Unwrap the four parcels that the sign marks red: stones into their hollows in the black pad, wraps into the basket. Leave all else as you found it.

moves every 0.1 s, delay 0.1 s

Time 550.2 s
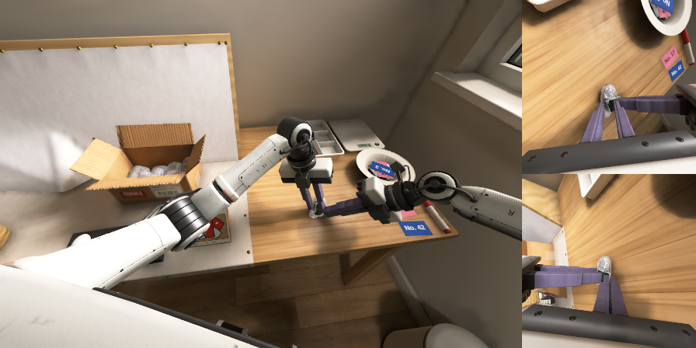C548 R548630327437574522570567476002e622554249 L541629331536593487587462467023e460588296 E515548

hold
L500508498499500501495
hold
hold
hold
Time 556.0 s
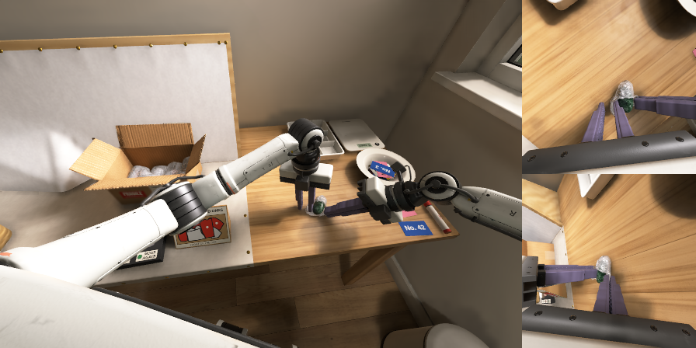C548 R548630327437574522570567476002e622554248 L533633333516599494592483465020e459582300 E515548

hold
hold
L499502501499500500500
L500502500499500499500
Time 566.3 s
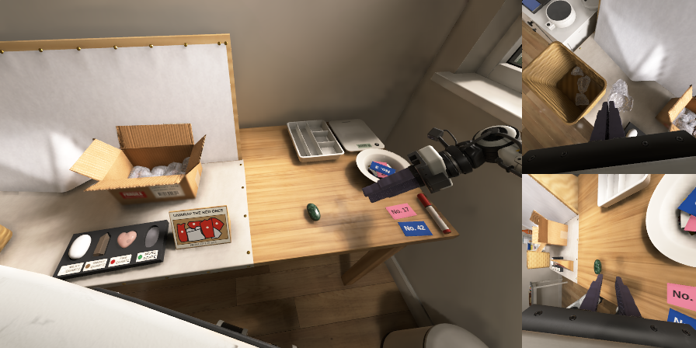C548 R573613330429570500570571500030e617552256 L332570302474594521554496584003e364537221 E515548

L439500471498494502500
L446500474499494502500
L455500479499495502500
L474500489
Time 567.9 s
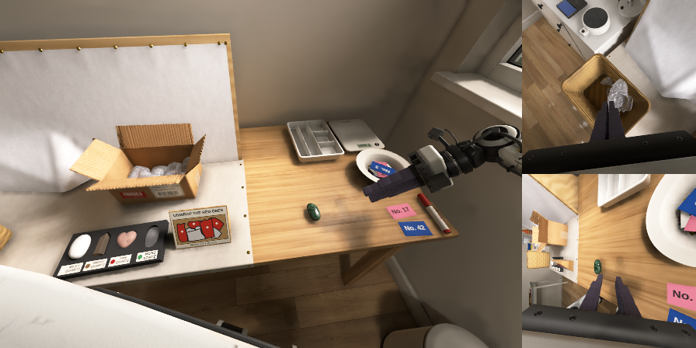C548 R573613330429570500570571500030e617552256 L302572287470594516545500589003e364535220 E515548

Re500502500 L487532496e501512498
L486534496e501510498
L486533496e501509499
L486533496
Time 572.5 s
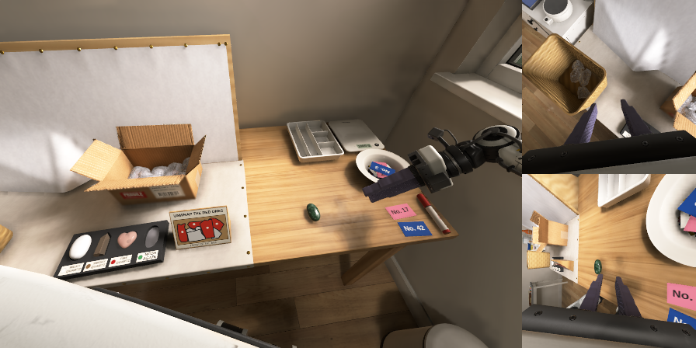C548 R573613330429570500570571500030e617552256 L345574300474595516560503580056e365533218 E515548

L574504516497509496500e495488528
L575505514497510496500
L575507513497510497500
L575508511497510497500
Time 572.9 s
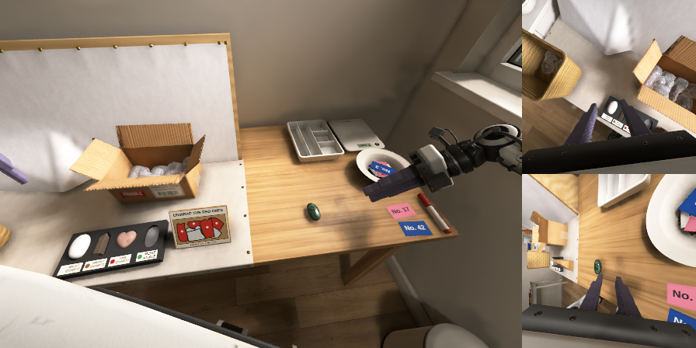C548 R573613330429570500570571500030e617551256 L378575306480597515571504571056e363528229 E515548

L575508510496511496500
L575509509496511496500
L575510510497510497500
L575509509497510497500e530521581
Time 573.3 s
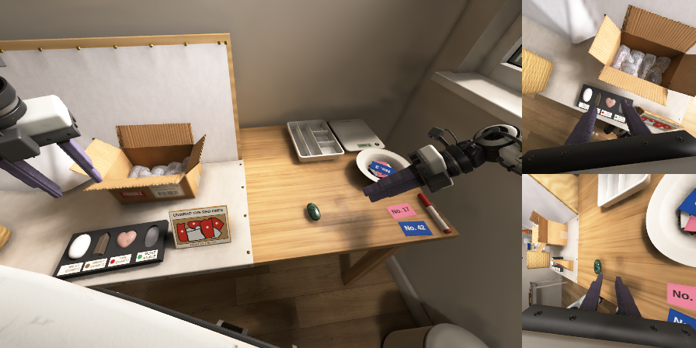C548 R573613330429571500571571500030e617551256 L410579311485598512581505558056e364533258 E515548

L575509508497510497500e540514574
L575509508497510497500e545502565
Re500500500 L575511508497511497500e548488554
L574512509497510497500e549480545
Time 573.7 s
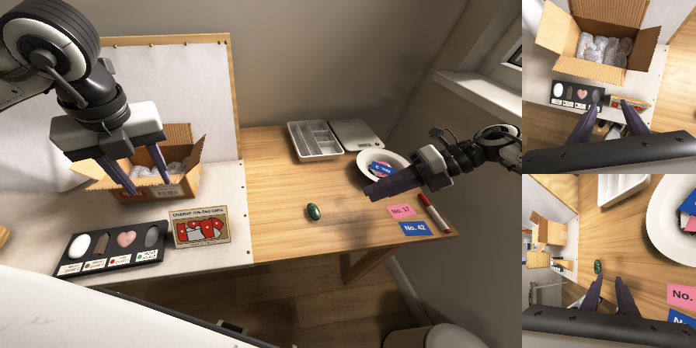C548 R573613330429571500571571500030e617551256 L443583315490599509589505545056e381539291 E515548

L573513510497509497500e554488540
L573514510498509497500e558500535
L573516510498509497500e562505529
L573517510497509496500e562505521
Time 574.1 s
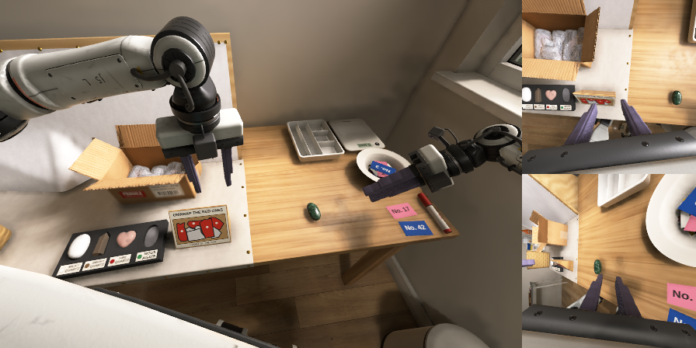C548 R573613330429571500571571500030e617551256 L475588319493600506595504532056e406534310 E515548

L573517510498509496500e562508515
L573518511498509497500
L573519511498509496500
L565524510498507496500
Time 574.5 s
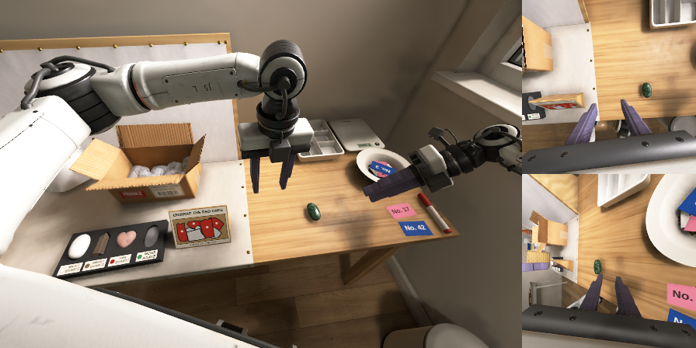C548 R573613330429570500570571500030e617551256 L507596323497600502598503519056e435537318 E515548

L552530508499505497500
L539535507500503498500
L529537505
L521536505
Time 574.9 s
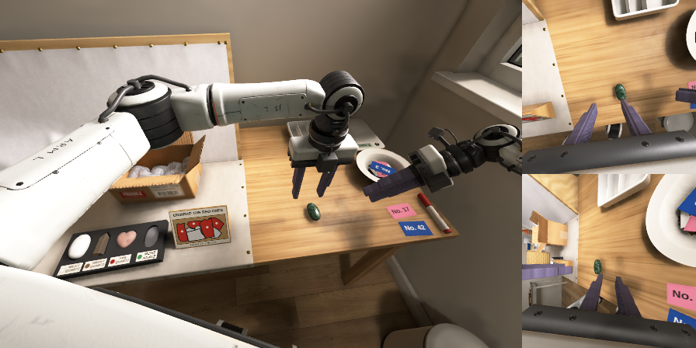C548 R573613330429571500571571500030e617551256 L531608327499600500599501511056e457543316 E515548

L516533504
L510523503
L505510502
L501502501
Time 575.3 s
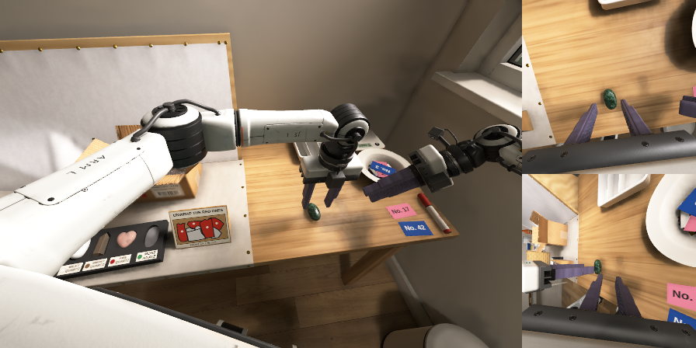C548 R573613330429570500570571500030e617551256 L538621328499600500599501511056e465549313 E515548

hold
hold
L500509500500496500500
L501517500500492500500
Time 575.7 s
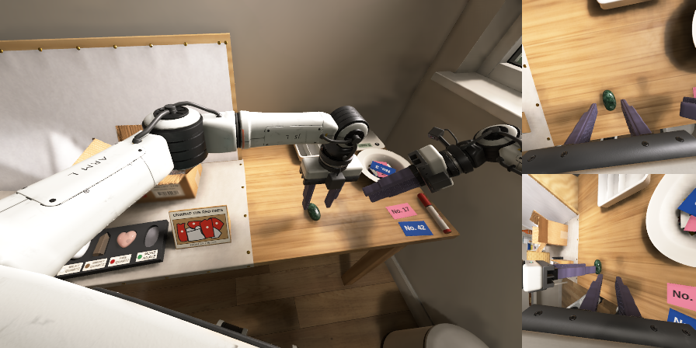C548 R573613330429570500570571500030e617551256 L538622328500600500599500511056e465550313 E515548

L501518500500493500500
L500515500
L500513500
L500512500
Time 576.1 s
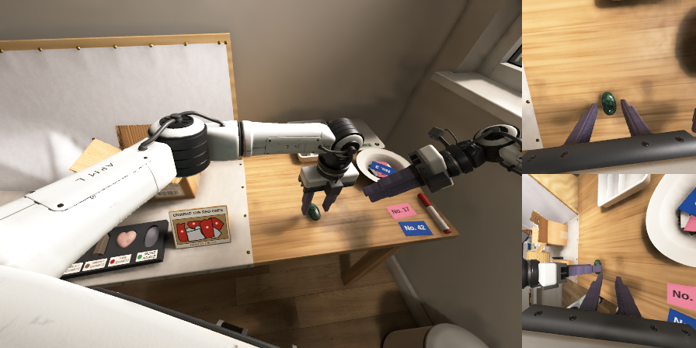C548 R573613330429570500570571500030e617551256 L539629328500600500598500519056e466553312 E515548

L500507500
hold
hold
L500500501500500500496
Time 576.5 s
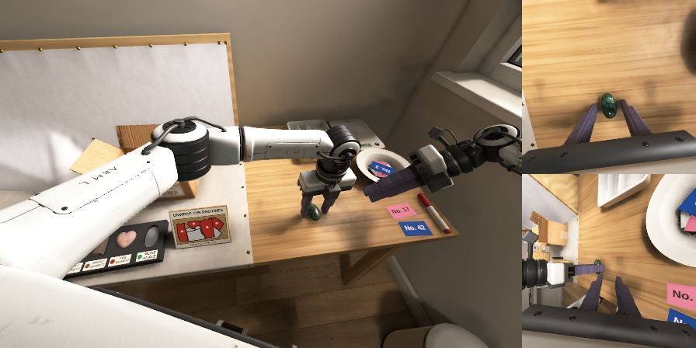C548 R573613330429570500570571500030e617551256 L539632328500600500598500519056e466555311 E515548

hold
hold
L500500500500500500496
hold
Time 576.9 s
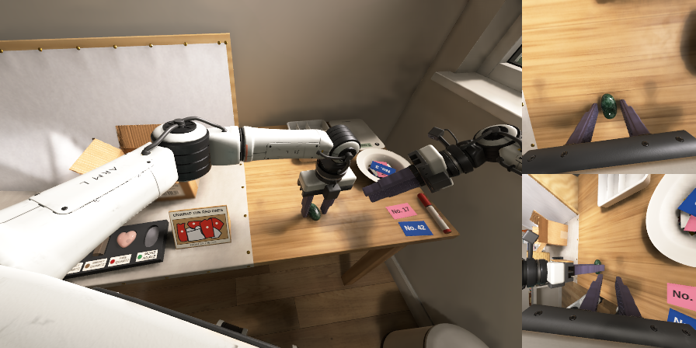C548 R573613330429570500570571500030e617551256 L539632328500600500598500519048e466555311 E515548

L500500500500500500496
hold
L500500500500500500496
hold
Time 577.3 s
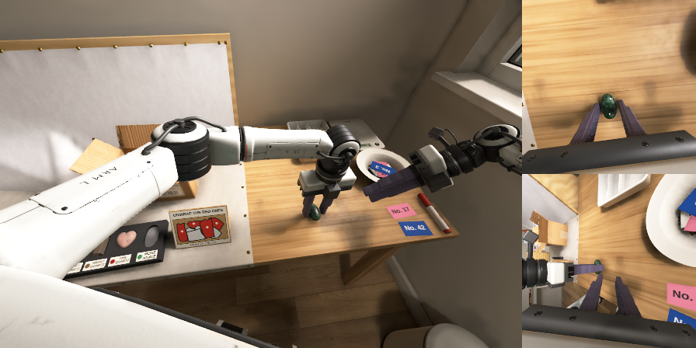C548 R573613330429570500570571500030e617551256 L539632328500600500598500519040e466555311 E515548

L500500500500500500496
hold
L500500500500500500496
hold
hold
L500500500500500500496
L500500500500500500496
L500500500500500500505
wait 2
L500492500
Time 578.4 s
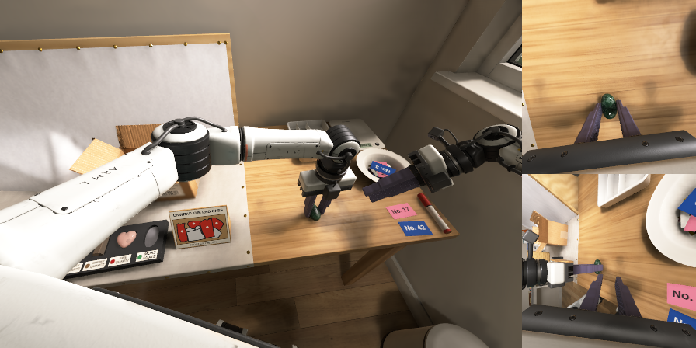C548 R573613330429570500570571500030e617551256 L539632328500600500598500519034e466555311 E515548

L498482499
L489467497
L479455494
L473449493
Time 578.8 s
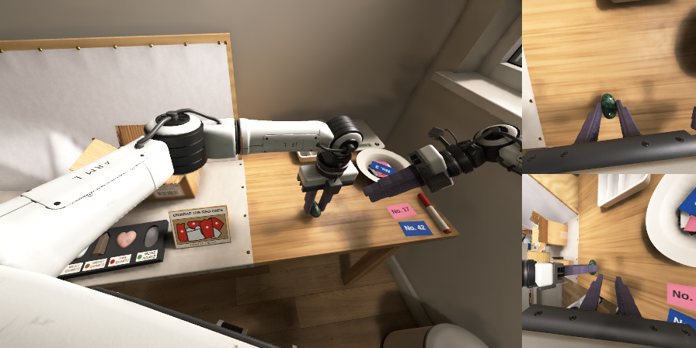C548 R573613330429570500570571500030e617551256 L537624327500600501598500519034e463551313 E515548

L469449491
L461455490
L453463490
L446475490
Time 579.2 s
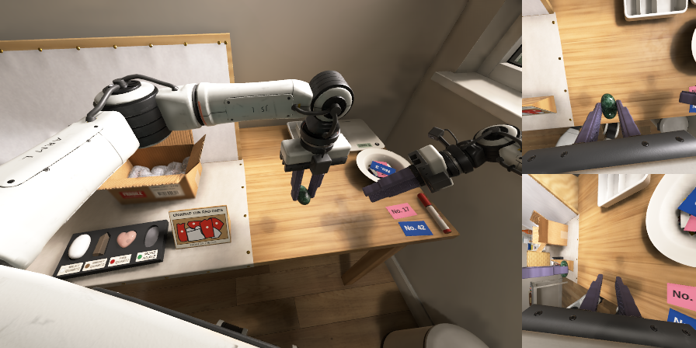C548 R573613330429570500570571500030e617551256 L523603324501600501598499519034e447541317 E515548

L441486489
L439495489
L438499489499501501500
L438501489
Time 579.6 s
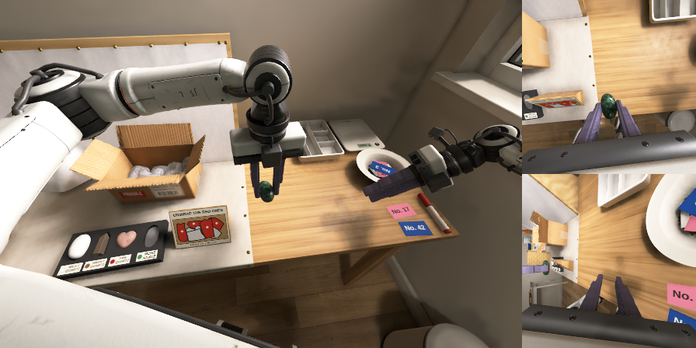C548 R573613330429570500570571500030e617551256 L498596319501600501598499519034e423539316 E515548

L439500489
L439500489
L438501489
L438501489
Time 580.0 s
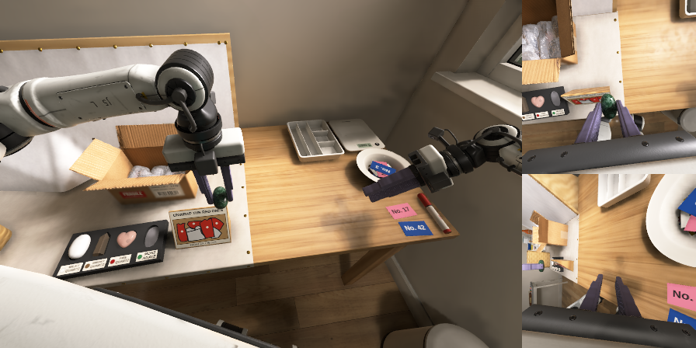C548 R573613330429570500570571500030e617551256 L471596314501600501598499518034e397540305 E515548

L438501489
L439505490
L441512491
L448526492
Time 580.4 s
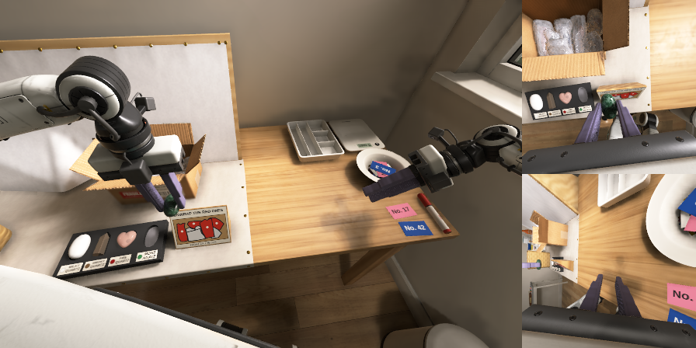C548 R573613330429570500570571500030e617551256 L444597309501600500598499518034e374539283 E515548

L458538494
L469545497
L479546499
L489537500
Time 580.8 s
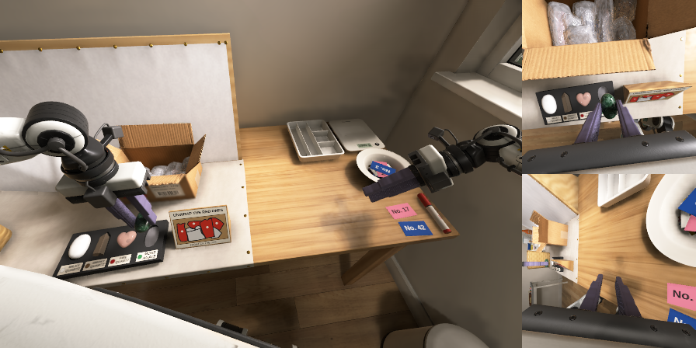C548 R573613330429570500570571500030e617551256 L426612307500600500598500518034e365537263 E515548

L497525500
L500512500
hold
L500500500
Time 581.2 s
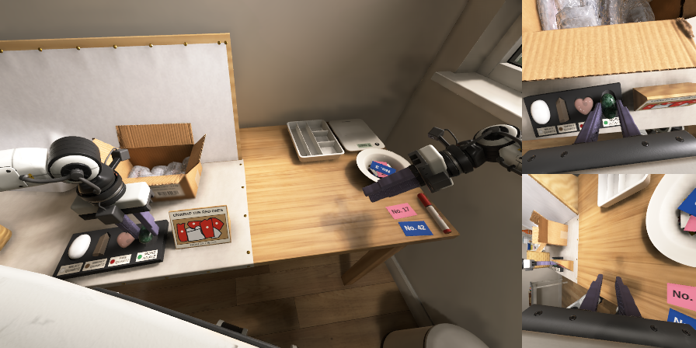C548 R573613330429570500570571500030e617551256 L423624307500600500598500518034e365538262 E515548

hold
L500501500
L501505500
L501509500
L500510500
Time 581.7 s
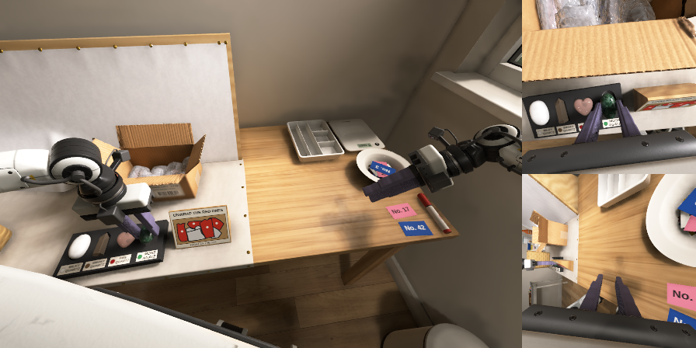C548 R573613330429570500570571500030e617551256 L423625307500600500598500518034e365538263 E515548

L500508501
L500505501
hold
hold
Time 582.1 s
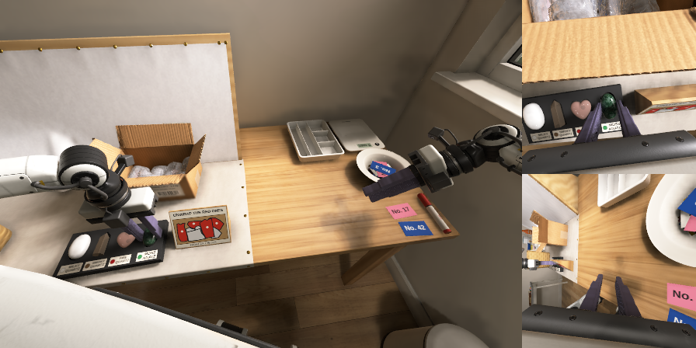C548 R573613330429570500570571500030e617551256 L423629307500600500598500518034e365539264 E515548

hold
hold
L500500500500500500510
hold
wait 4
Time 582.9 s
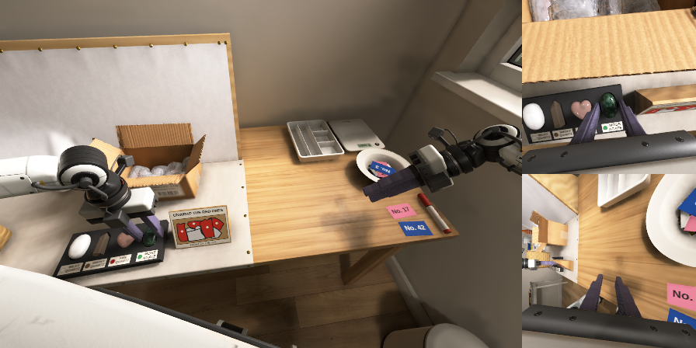C548 R573613330429570500570571500030e617551256 L423629307500600500598500518044e365539264 E515548

hold
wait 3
L500495500
L500486500
L500478498500500500526
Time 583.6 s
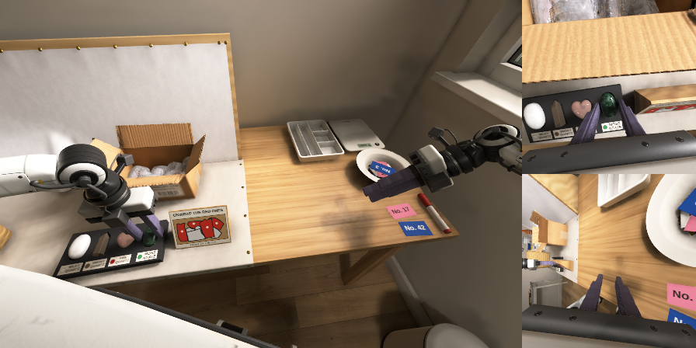C548 R573613330429570500570571500030e617551256 L423627307500600500598500518044e365539264 E515548

L499472497
L498466494
L496461489e494495481
L495459484e494498479
